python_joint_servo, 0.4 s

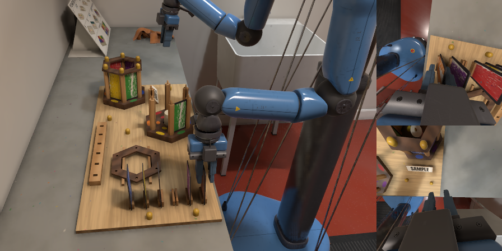R joints 30 3 117 0 -110 -45, 424 -407 222, 14 -8 -99, 25 -96 11, 23. L joints 0 -13 110 -8 -96 90, 364 244 95, 0 14 -99, 100 1 0, 23. Torso joints 816. Base. Camera 521 884 726, -13 -81 -58, -99 13 4
right.servo_j([0.521, 0.050, 2.042, 0.004, -1.927, -0.782])
right.gripper.move(0.023)
left.servo_j([-0.008, -0.228, 1.918, -0.138, -1.682, 1.571])
left.gripper.move(0.023)
torso.move(0.816)
base.move(0.000, 0.000, 0.000)

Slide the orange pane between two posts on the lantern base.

left.servo_j([-0.013, -0.225, 1.880, -0.141, -1.649, 1.579])
left.gripper.move(0.000)
